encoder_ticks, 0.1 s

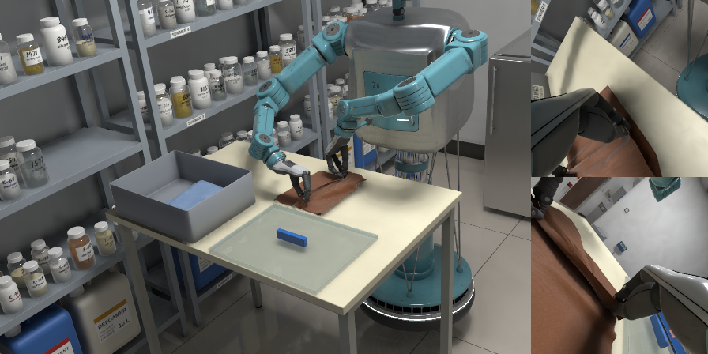R joints 60 33 -70 70 122 -48 -91, 531 -82 27, 16 37 -91, -5 93 37, 0, tips 12 43 124, 21 48 125, 2 49 125. L joints 89 -2 -113 103 59 -60 25, 328 -75 25, 17 37 -91, -6 93 37, 0, tips 12 -44 124, 22 -50 126, 4 -50 126. Torso joints 300. Base. Camera 1858 994 953, -66 -61 -44, -63 76 -12
2730,2427,1246,2847,3435,1499,1015,0,12,43,124,21,48,125,2,49,125,3064,2027,763,3224,2722,1366,2329,0,12,-44,124,22,-50,126,4,-50,126,300,0,0,2048

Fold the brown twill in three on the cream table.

2732,2426,1245,2846,3433,1501,1017,0,18,74,109,19,28,115,5,40,120,3063,2030,763,3229,2721,1367,2331,0,19,-73,110,19,-29,115,5,-39,120,300,0,0,2048
